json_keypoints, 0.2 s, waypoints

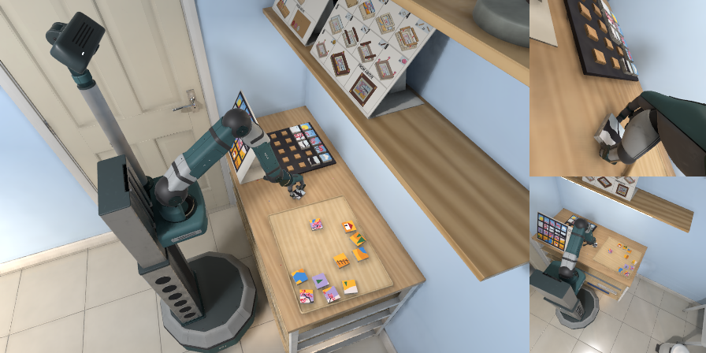R 590 52 16, 12 -24 -96, 90 43 0, 30, tips 15 15 124, 15 76 125, 7 44 73. Base. Camera 178 -784 1227, 19 62 -76, 93 -35 -6
{"arm": {"points": [575.5, 81.6, 131.2, 566.8, 41.5, 15.6, 612.4, 63.2, 15.7], "thumb": [15.1, 14.6, 124.2], "index": [15.0, 76.2, 125.3], "middle": [6.5, 43.9, 73.1]}, "base": [0.0, 0.0, 0.000]}

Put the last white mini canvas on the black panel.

{"arm": {"points": [578.5, 81.0, 132.0, 573.9, 47.1, 15.6, 606.7, 61.3, 15.7], "thumb": [15.9, 21.5, 123.3], "index": [15.9, 70.5, 124.5], "middle": [6.6, 43.9, 70.2]}, "base": [0.1, 0.0, 0.000]}
